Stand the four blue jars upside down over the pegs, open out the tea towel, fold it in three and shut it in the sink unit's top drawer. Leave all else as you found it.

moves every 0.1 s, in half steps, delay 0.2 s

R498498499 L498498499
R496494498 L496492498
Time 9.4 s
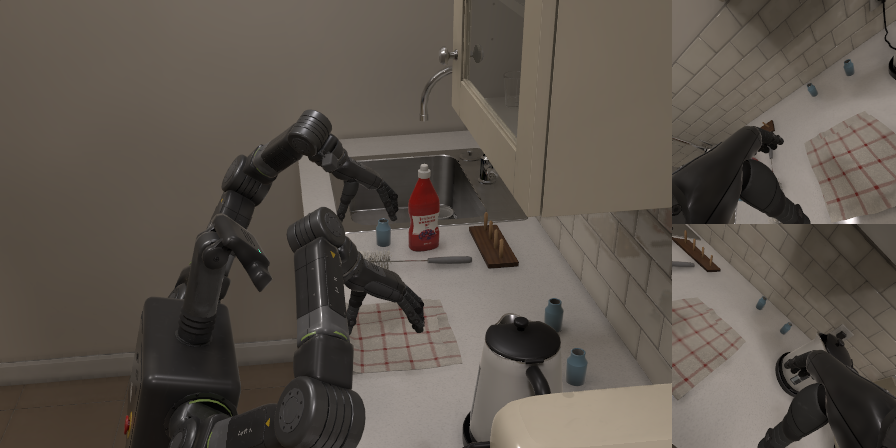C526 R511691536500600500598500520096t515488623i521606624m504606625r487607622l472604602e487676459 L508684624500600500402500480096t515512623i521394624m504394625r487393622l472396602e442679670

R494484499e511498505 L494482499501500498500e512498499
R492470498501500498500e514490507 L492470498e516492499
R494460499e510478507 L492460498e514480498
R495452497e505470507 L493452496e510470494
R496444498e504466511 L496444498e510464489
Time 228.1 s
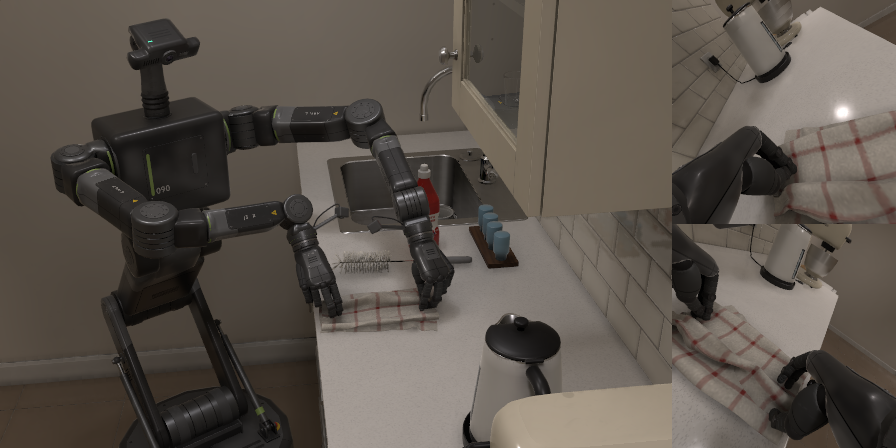C526 R488737625517598503525499403036t515522624i524573625m507572625r490540565l479539559e398684622 L540737623496600497457501590000t516451622i525452625m506453624r490457556l478458551e512665719

Rt500492500m500509501 Lt499533502i499478499m501474500r500500503
Rt500494500i500502500m500507501 Lt499518499i497484497m500479498r500500502l500500502
R498500499 Lt499513499i498493499m500484498r500500502
Rm500505501 Lt500509499i499497500m500489499r500500502
Rt500499499 Lm500502501r500500502
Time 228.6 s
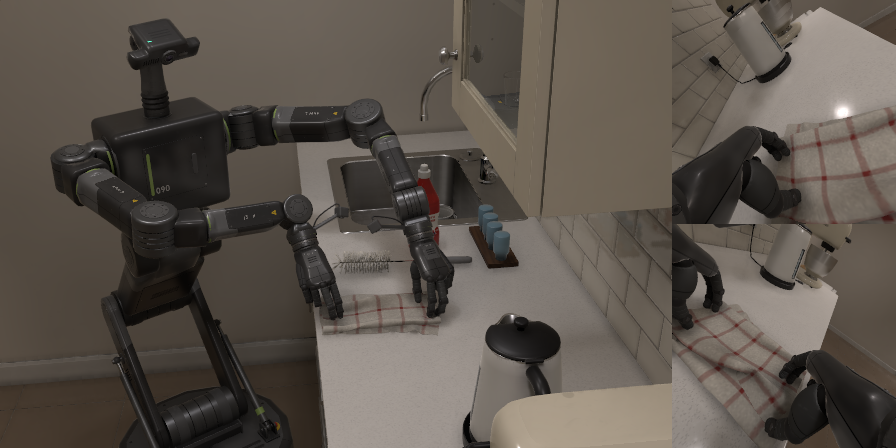C526 R488737625517598503525499403058t515510625i524583626m507582625r490540566l478539559e398684622 L540737623496600497457501590053t515486624i524419625m506416624r490460563l478460557e512665718

Lt500501500m500500502r500500502l501501501
R496492500499492497500t500505500i500498500m500498500r500500499 L497478501t500488500i500503500m500505501r500500501l501501500
R496480500499482493500t500510500i500495500m500495500r500500497l501500498 L496452500t501477499i500508500m500509500r500500497l501500498
R496468498501474489500t500510500 L493428492500506500500t502469495i500513499m500514499
R496462498500468487500t500498500i500502500m500501500r500500501l500500501 L488420485500514500500t500508501i501497500m500504501r500500501l500500501
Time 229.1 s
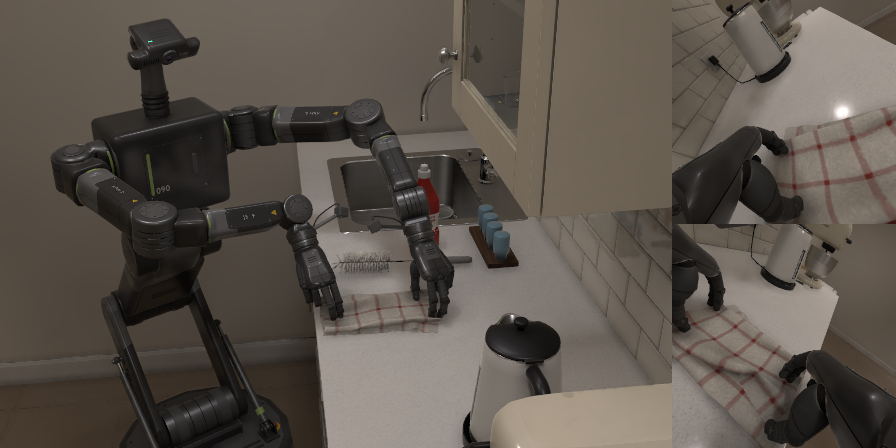C526 R488737625517598503528498404060t515509624i524583625m507584625r490540566l478539559e397684621 L540736623496600497457501590062t515490624i523417625m506409625r490460566l479461559e512664719

R493458496498466486500e457484465 L484438478500522500500t499518502m500499501r500500502l500500502
R490462497498470486500e460484468 L484466478500524500500r500500502
R494476499500482491500 L491486487r500500501
hold
hold
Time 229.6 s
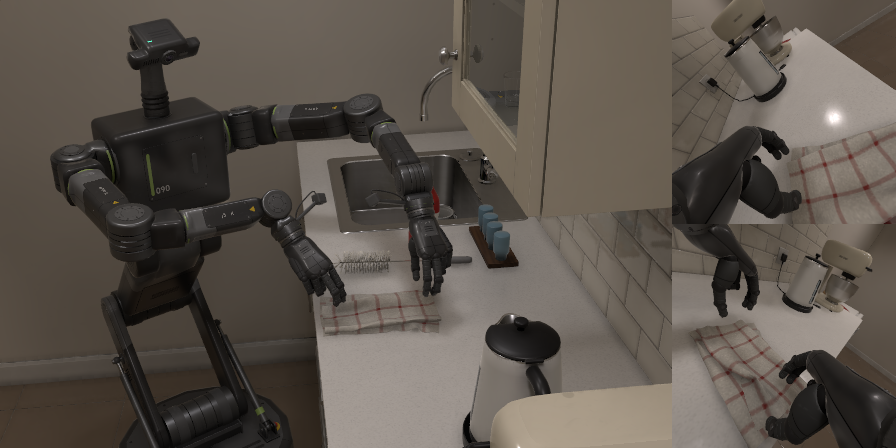C526 R487727624527596508552493415056t515511624i524583626m507583625r490540566l478539560e387680612 L537720619495600498470501595055t515487625i524417625m506417626r490460565l479461559e511661717

hold
hold
hold
hold
R497496501500498500500 L496496500
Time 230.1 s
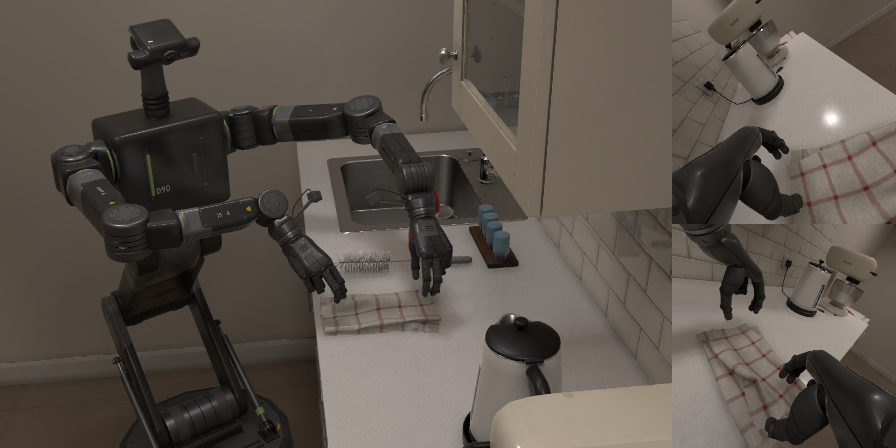C526 R488727625528596509554493416057t515511624i524583626m507583625r490540566l478539560e386680612 L538720618495600497471501596058t515490625i524417625m506417626r490460566l479461559e511661717

R494484499498490495500 L491494495500504500500
R488470496496480489500 L485492490500510500500
R476466490497472485500 L483494489500510500500
R465468485495468484500 L486494493500508500500
R455478479493466483500 L490494497
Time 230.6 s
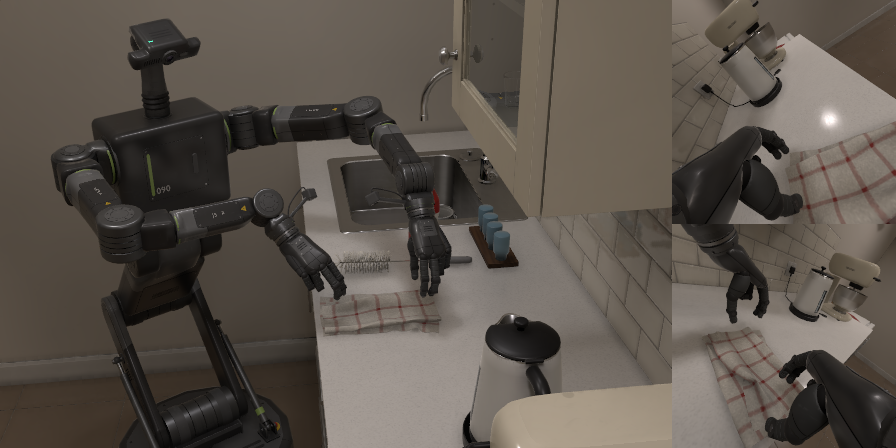C526 R487724624530595510560489421057t515511624i524583626m507583625r490540566l478539560e382680609 L536720617495600498474501597058t515490625i524417625m506417626r490460566l479461559e511662716

R447486473491466482500e409504467 L494494499498502499500
R439492469489466481500e403504471
R435496469489468481500e401508479
R433512468488470480500e403516487
R435528465487472478500
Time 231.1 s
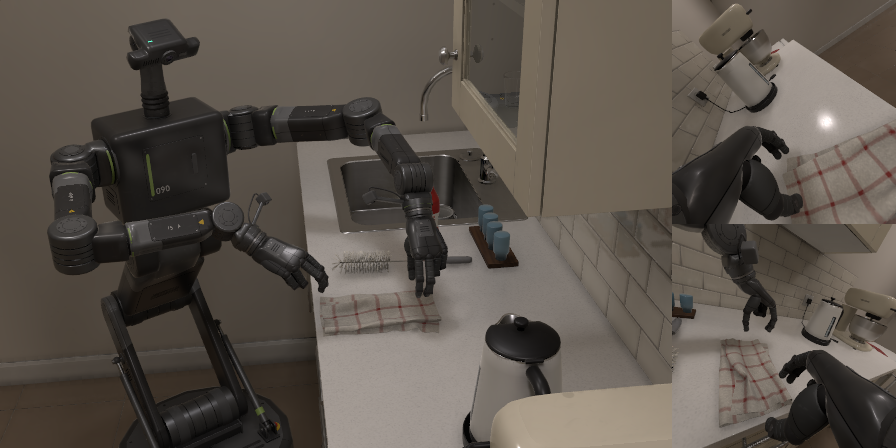C526 R475718618541590514578473444057t515511624i524583626m507583625r490540566l478539560e360680600 L535719616495600497478501598058t515490625i524417625m506417626r490460566l479461559e511662715

R451558473487472478500
R472580484488472476500
R492594494486474475500
R503594499484478474500
R507592504482482473500
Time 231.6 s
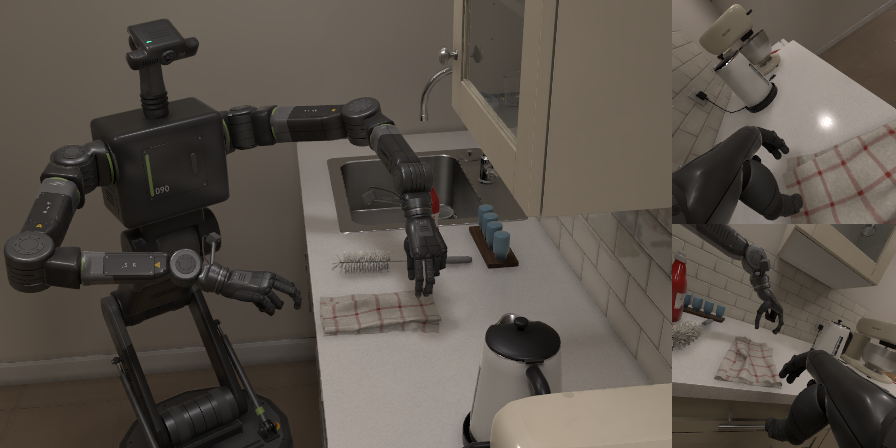C526 R462730610555582517582451471057t515511624i524583626m507583625r490540566l478539560e339690600 L534719616495600497478502598058t515490625i524417625m506417626r490460566l479461559e511662715

R506590505479486471500
R506584505476490472500
R504580505477494475500
R503562504481496479500
R501544503486500484500
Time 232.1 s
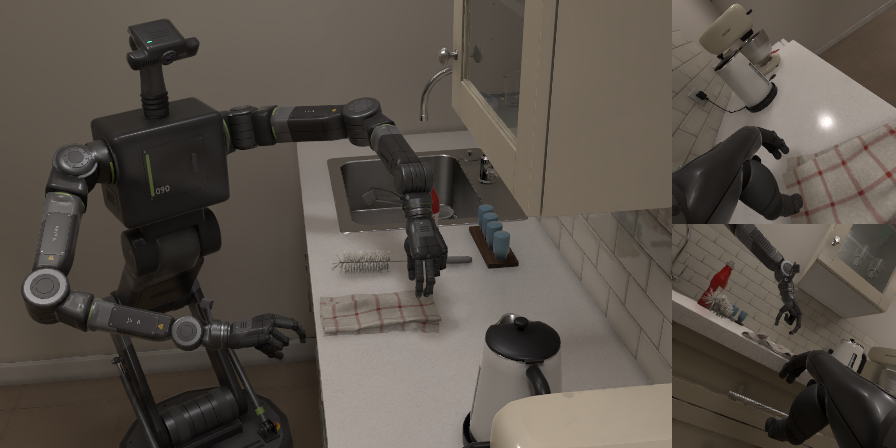C526 R465754610571569513570429495057t515511624i524583626m507583625r490540566l478539560e340717611 L535719616495600497478502598058t515490625i524417625m506417626r490460566l479461559e511662715

R502520501491500491500
hold
hold
R497498501
hold
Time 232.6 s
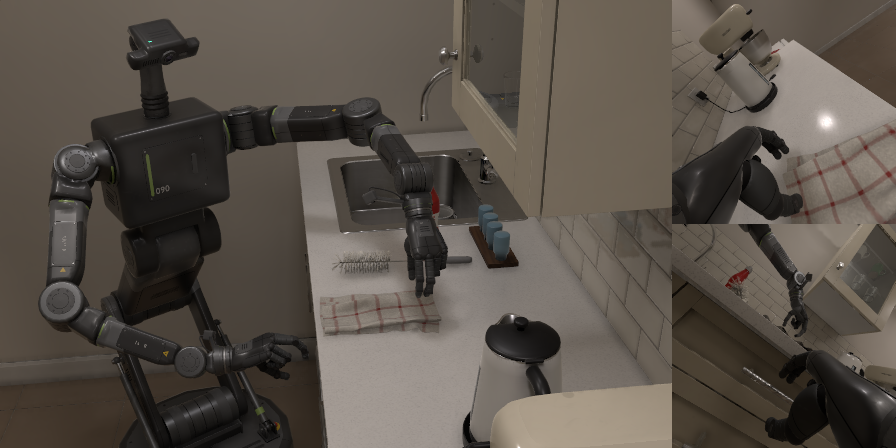C526 R466765611579561507561421505057t515511624i524583626m507583625r490540566l478539560e343727619 L535719616495600497478502598058t515490625i524417625m506417626r490460566l479461559e511662715

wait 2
R530506506t500506500i500495500m500495500
R559514512
R565518513i500495500m500495500
R550520507t500504500i500495500m500495500
R527528505t500502500i500498500m500499500
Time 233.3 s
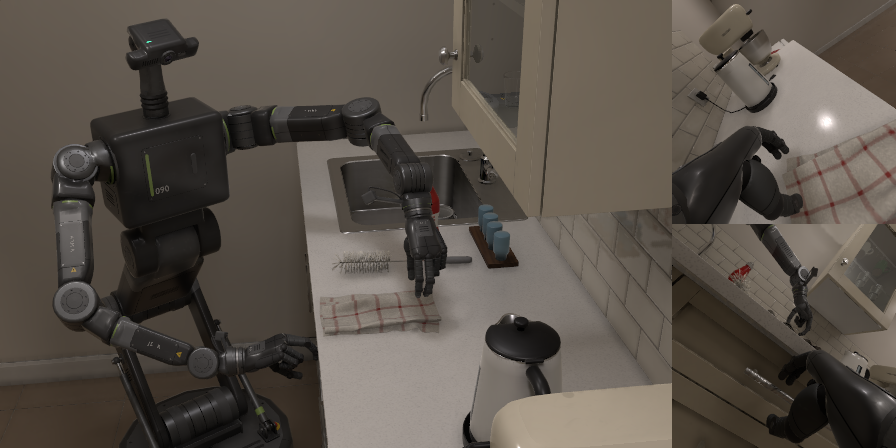C526 R474767612579561507561421505048t515515624i524579626m507579625r490540566l478539560e350728620 L534719616495600497478502598058t515490625i524417625m506417626r490460566l479461559e511662715

R504534500t501514498i499493499m500494499r500500498l501500498
R485526499t499500500i500499500m500499500r500501500l501500500 L496496500
R474510498t500511498i500493499m500493499r500500499l500500499
R468502497t499495501i500501500m500501501r500500501l500500501
R465500498i500497500
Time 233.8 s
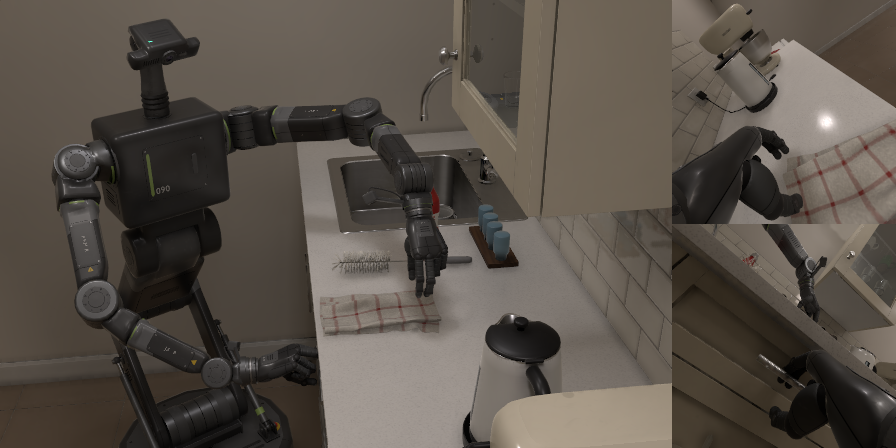C526 R478774613579561507561421505037t515523624i524576625m506573625r490540565l479539559e360730625 L535719616495600497478502598058t515490625i524417625m506417626r490460566l479461559e511662715

R453502496i500496500m500502500
R440500494i500490499m500498499
R412498491i499487499m500495498
R391498489i499485499m500495498
R382500489i499486498m500496498
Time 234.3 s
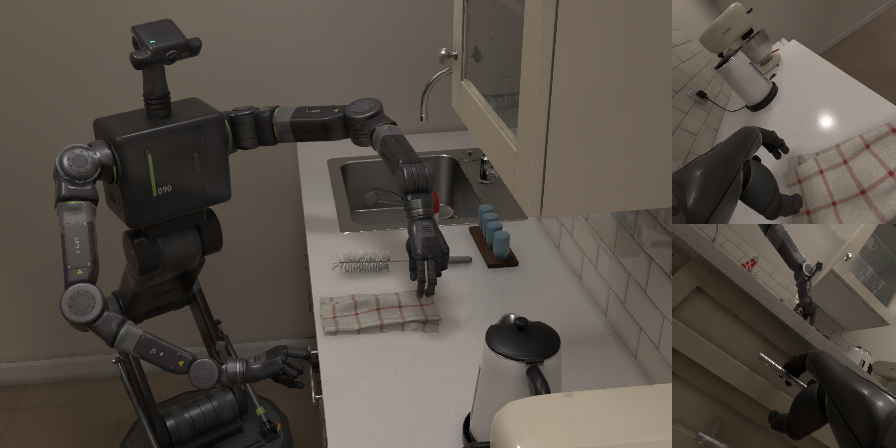C526 R470774612578562507562422505045t515520624i524582626m506578626r490540566l479539560e351731623 L535719616495600497478501598058t515490625i524417625m506417626r490460566l479461559e511662715

R380502488i499487498m500497499
R379504490i499488498
R379504490
R378504489i498489499
R376504488
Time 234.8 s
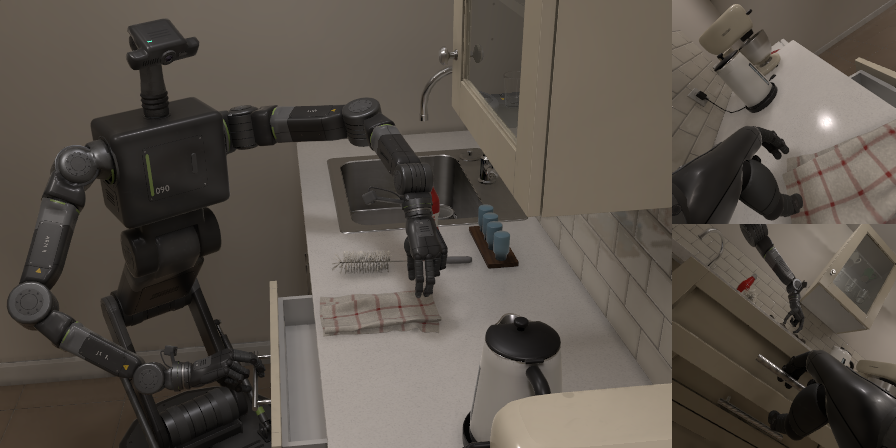C526 R439774610579562506561421505040t515519624i524576625m507573625r490540566l479539560e325728622 L535719616495600497478502598058t515490625i524417625m506417626r490460566l479461559e511662715

R375506490m499500500
R376506488i499489498
R378506489
R378506489i499488498m500500501
R380506488m500501501
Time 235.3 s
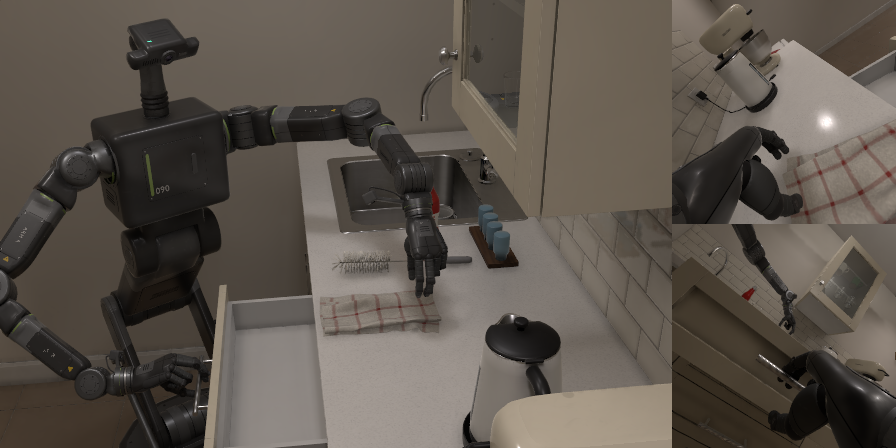C526 R409774607579561506561421505040t515519624i524575625m506573625r490540566l479539560e302719625 L535719616495600497478502598058t515490625i524417625m506417626r490460566l479461559e511662715

R388506490m501501500e455458509
R408506491e468466506
R427506494i498488498e477476506
R442504495e484482505
R453502496i498490499
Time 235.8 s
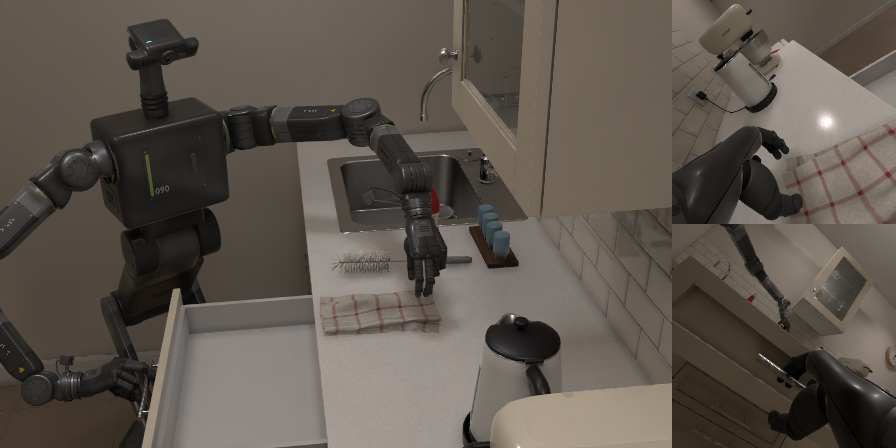C526 R382774605579561506561421505039t515519624i524573625m506574625r490540566l479539560e289709628 L534719616495600497478502598058t515490625i524417625m506417626r490460566l479461559e511663715

R472490497i498491499
R487474498
R483454498
R470440498i500498500
R460442500i501500500
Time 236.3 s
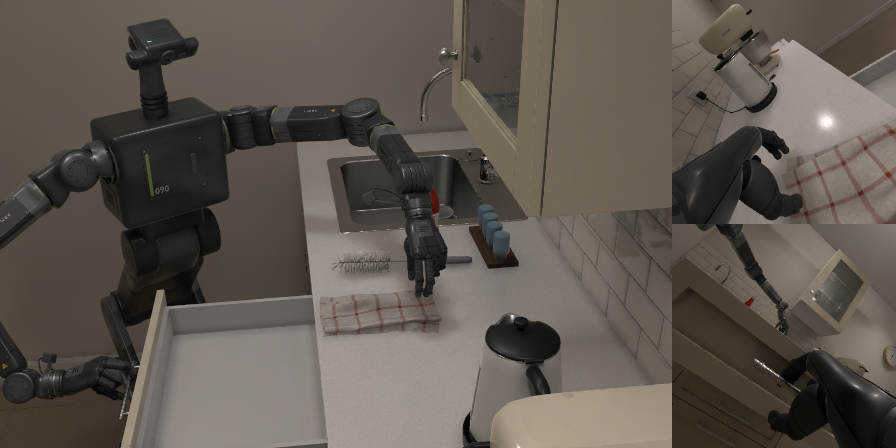C526 R374770604579562507561421505036t515519624i522567625m507574625r490540566l479539560e285703629 L534719616495600497478501598058t515490625i524417625m506417626r490460566l479461559e511663715

R462454501i501506501
R478474500i501508501
hold
Ri501504500
hold
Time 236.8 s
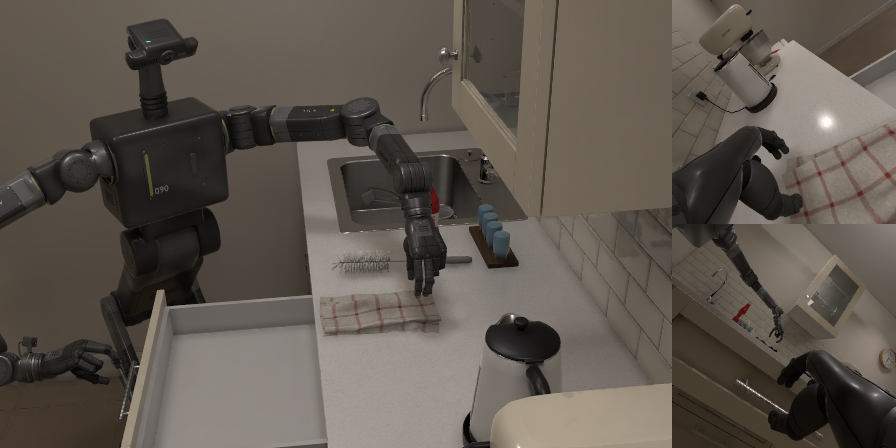C526 R366760604579562506561421505039t515519624i523572625m507574625r490540566l479539560e279691630 L534719616495600497478502598058t515490625i524417625m506417626r490460566l479461559e511662715

hold
hold
R501498503
R503498504
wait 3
R502464501503504508500t500494500i500505500m500505500
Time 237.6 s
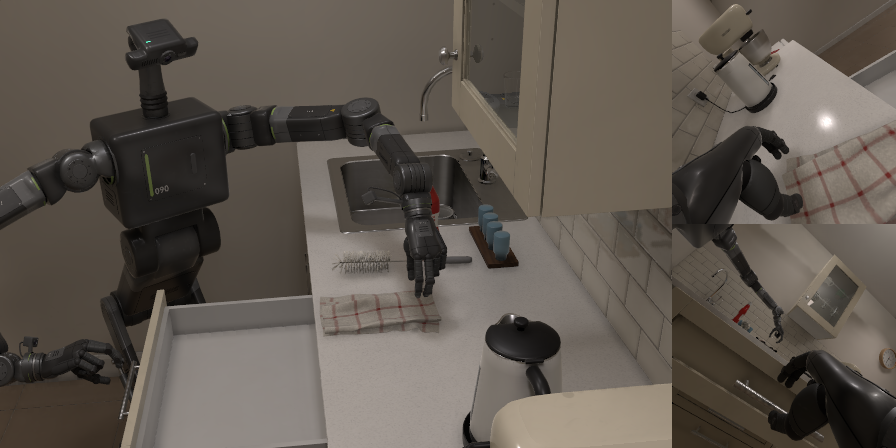C526 R367760604579561507561421505040t515519624i524574625m507574625r490540566l479539560e279691630 L534719616495600497478501598058t515490625i524417625m506417626r490460566l479461559e511662715

R506426501506508519500t500491500i500509500m500509500
R521404502507512522500
R541400503511516519500
R563410503513518514500
R582428501515518505500
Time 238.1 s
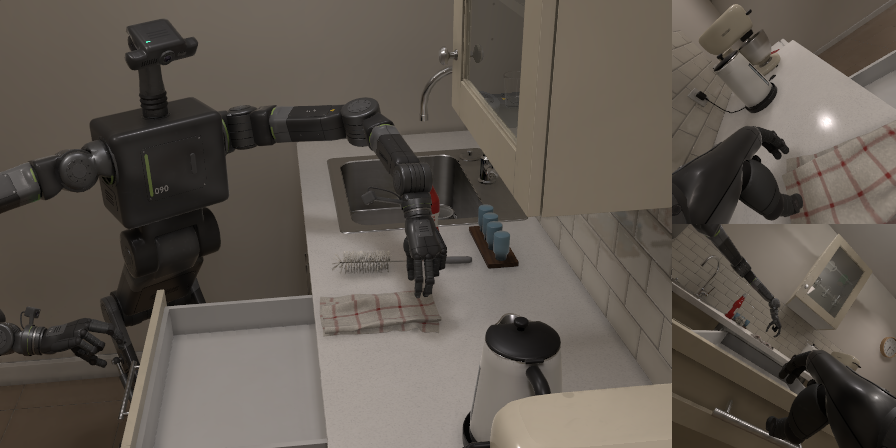C526 R370745603571571504571429497056t515511624i524583625m507583625r490540566l479539560e275677631 L534719616495600497478501598058t515490625i524417625m506417626r490460566l479461559e511662715

R595444499520516501500
R600454497523516498500
R605458497523516498500
R605458497522514500500
R596460497520512501500
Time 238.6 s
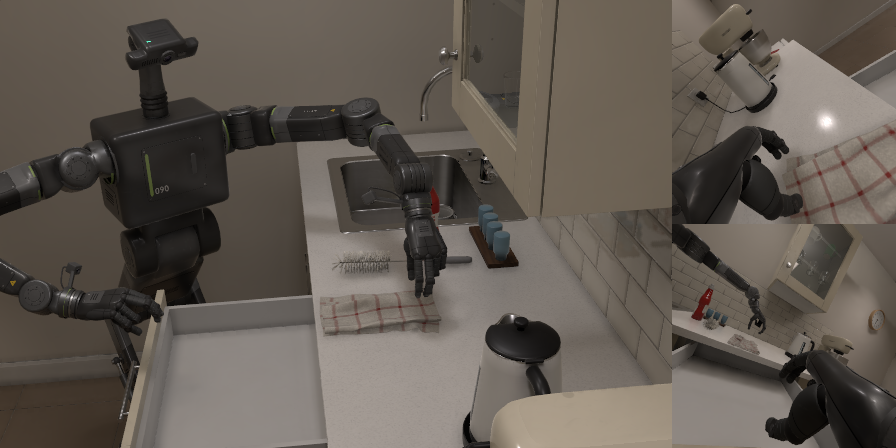C526 R393728603568573507572436473058t515511624i524583625m507583625r490540566l479539560e276677630 L534719616495600497478501598058t515490625i524417625m506417626r490460566l479461559e511662715

R585464496517512502500
R582468497517510502500
R592464500518510505500e576512442
R601464500520512510500
R608468503519514516500
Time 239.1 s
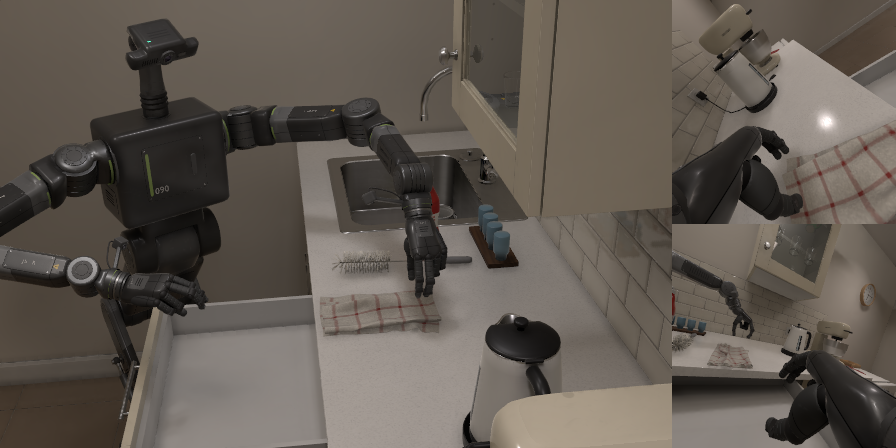C526 R418719603568572513569444454058t515511624i524583625m507583625r490540566l479539560e290686617 L534719616495600497478501598058t515490625i524417625m506417626r490460566l479461559e511662715

R612472505517516520500
R614478511515516523500
R610484513512518524500e647480463
R606492516511522528500
R600498515508524529500
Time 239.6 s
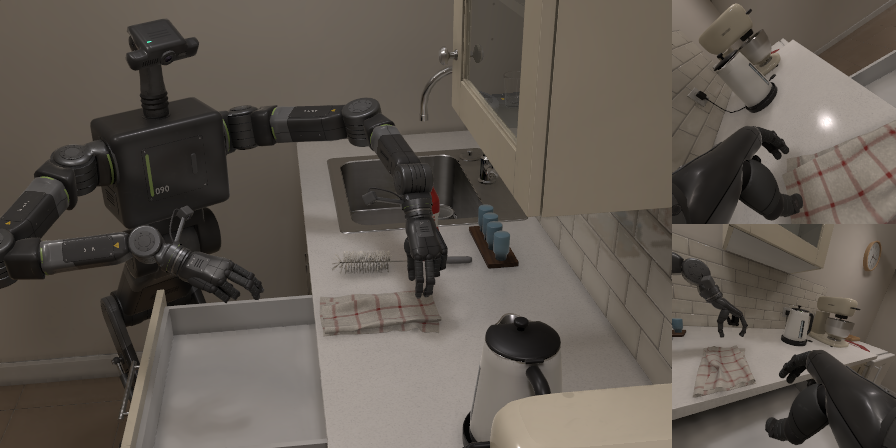C526 R448713604556581518570466437058t515511624i524583625m507583625r490540566l479539560e321686602 L535719616495600497478501598058t515490625i524417625m506417626r490460566l479461559e511662715

R592504518503524529500
R581508517502526528500
R576510518501528525500e631472529
R568510517499530524500
R562510516498532521500
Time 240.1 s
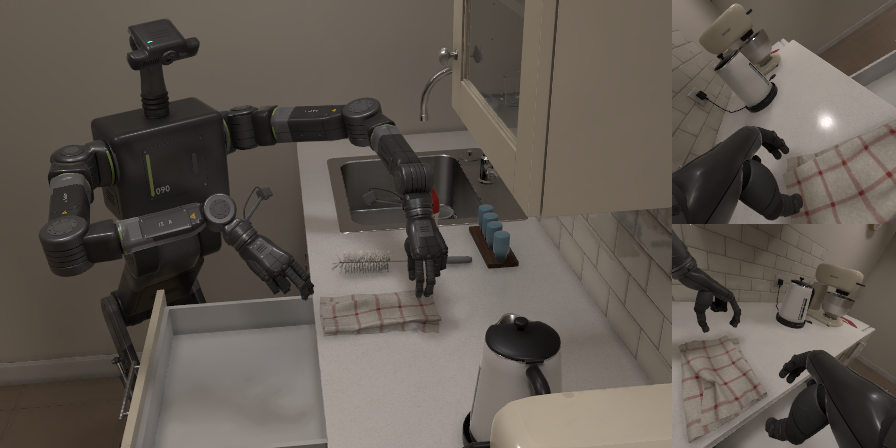C526 R472715608536592513560488421058t515511624i524583625m507583625r490540566l479539560e360680600 L535719616495600497478501598058t515490625i524417625m506417626r490460566l479461559e511662715

R555510515499532520500
R550510512501532516500
R540506509500530513500
R529504508500526509500
R517502506499518506500
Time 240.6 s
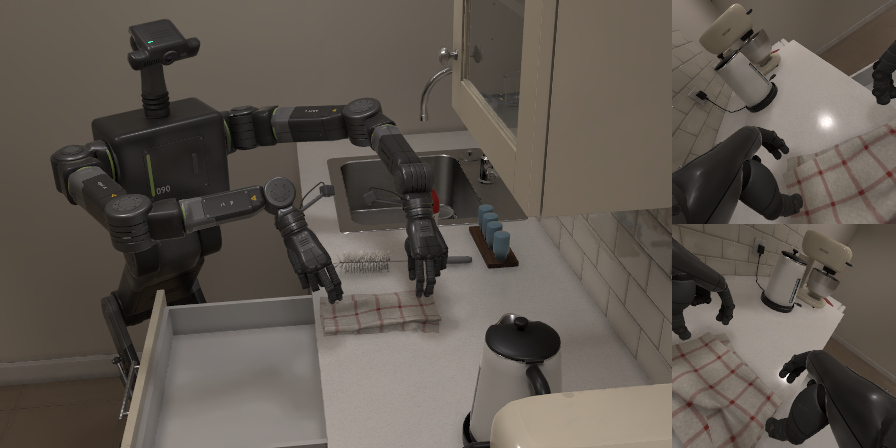C526 R488718612521598505536497407058t515511624i524583625m507583625r490540566l479539560e389675613 L535719616495600497478502598058t515490625i524417625m506417626r490460566l479461559e511662715

R505500503
R499498502500502500500
hold
R497498501
hold
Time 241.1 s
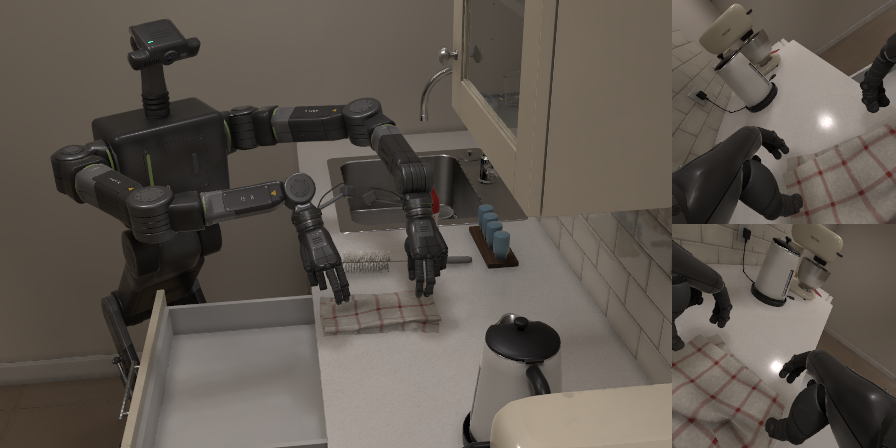C526 R492719613517598503525499403058t515511624i524583625m507583625r490540566l479539560e398675621 L535719616495600497478502598058t515490625i524417625m506417626r490460566l479461559e511662715

hold
R497498501
hold
hold
hold
R494496499
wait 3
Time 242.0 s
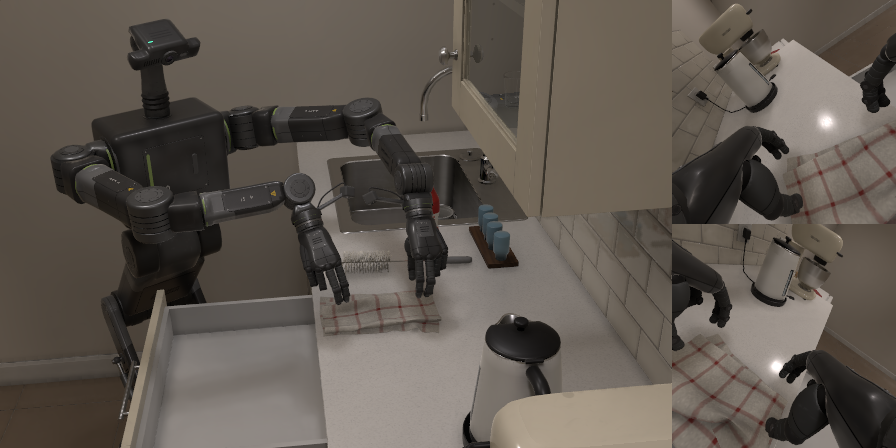C526 R492719612517598503525499403058t515511624i524583625m507583625r490540566l479539560e398675621 L535719616495600497478502598058t515490625i524417625m506417626r490460566l479461559e511662715

R498524504t500505500i500496500m500496500 L498522504t500496500i500504500m500504500
R502550505t500506500i500495500m500495500 L502548505t500495500i500505500m500505500
R504566506i500495500e510530512 L504568506t500495500i500505500m500505500
R504566506t500504500i500495500m500495500 L504568505t500496500i500505500m500506500
R499556506t500504500i500495500m500495500 L501556503t500496500i500505500m500505500
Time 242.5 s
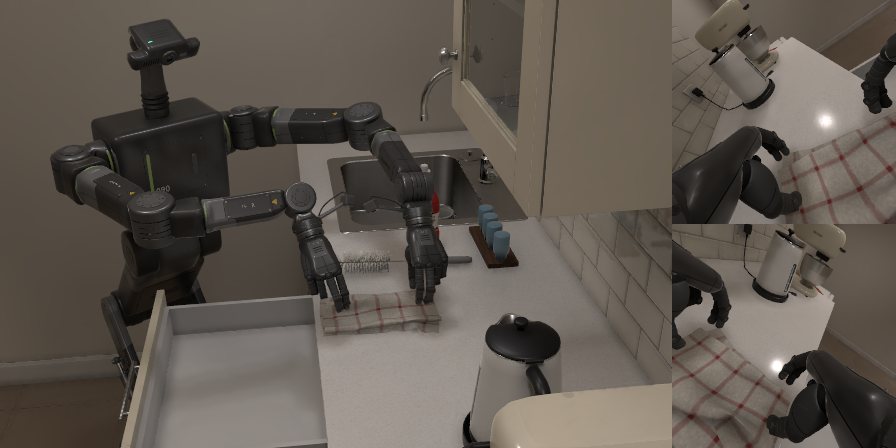C526 R492726613517598503525499403049t515515624i524579625m507579625r490540566l479539560e398678621 L535726616495600497478501598050t515486625i524421625m506420626r490460566l479461559e511665715

R496540503i500495500m500495500 L496538503t500496500i500505500m500506500
R495520504t500504500i500495500m500495500 L494518504t500496500i500505500m500506500
R495504506t500504500i500495500m500496500 L495506506t500495500i500505500m500506500
R495504509t500504500i500495500m500496501 L495504509i500505500m500506500
R496504507t500504500i500495500m500496501 L497504510t501495500i500505500m500506500
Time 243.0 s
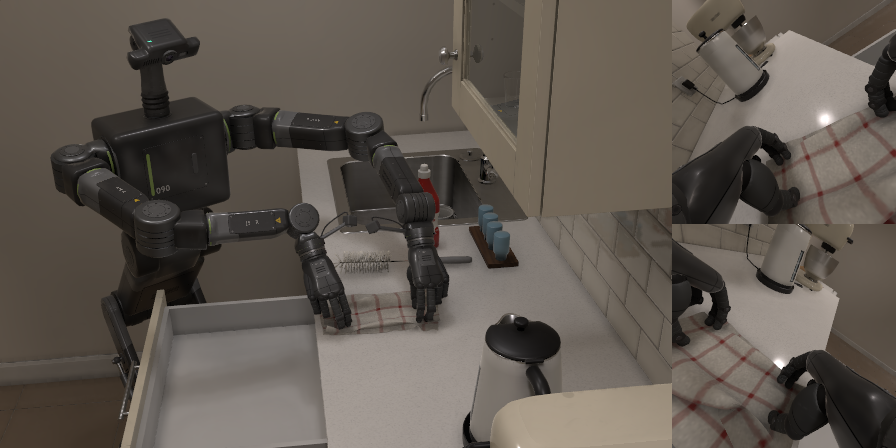C526 R493737614518598503525498403037t515520624i524572625m507573625r490540566l479539560e399684623 L536737617495600497478502598037t514481625i524428625m506429626r490460566l479461559e511672715

R495504509t500504500i500495500m500496501 L497504510t501495500i500505500m500506500e503494504
R495504509t500504500i500495500m499496500 L495504509t501495500i500505500m500506500
R495504509t500505500i500495500m499495500 L495504509t501495500i500505500m500505500
R495504511t500505500i500495500 L495504509t501495500i500505500m500505500
R495504511t500505500i500495500m500496501 L495504511t501495500i500506500m500505500
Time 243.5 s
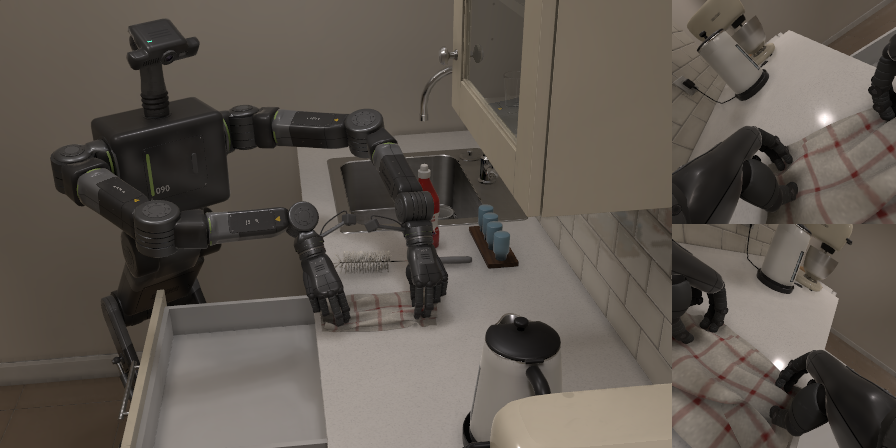C526 R492737616518598503525498403025t515526625i524564625m506567625r490540566l479539560e399684623 L535737619495600497478502598022t514474624i524436625m506438625r490460566l479461559e512670716

R494504508t500504500i500495500m500496501 L495504511t500495500i500506500m500505500
R494504508t500505500i500495500m500496501 L495504511t500495500i500506500m500506500
R495506509t500505500i500494500m500495500 L497504510t500495500i499506500m500506500
R495506511t500505500i500494500m500495500 L496504512t501495500i499507500m500506500
R495506511t500506499i500494499m500495500 L496506512t501494500i499507499m500506499
